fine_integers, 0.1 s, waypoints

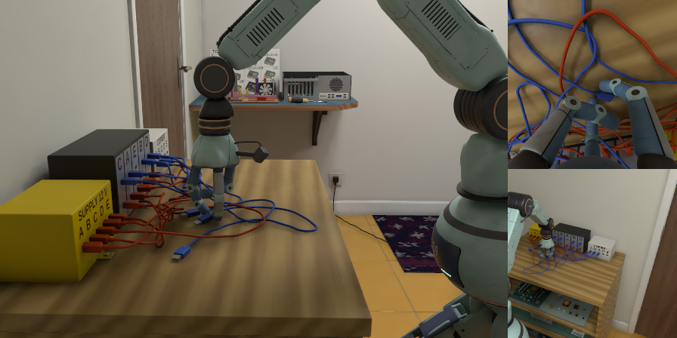R 497 63 839, 1 1 -100, 74 67 1, 31, tips 0 28 102, 18 11 147, -19 10 147. Base. Camera 405 944 1160, 2 -96 -26, -100 -2 -1
49732,6279,83887,12783,28674,222,3111,0,2842,10216,1810,1054,14675,-1857,1045,14681,0,0,0

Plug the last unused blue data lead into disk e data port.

50622,6649,83737,10290,29674,223,3022,0,2845,10170,1825,1037,14662,-1878,1030,14683,-28,-45,5
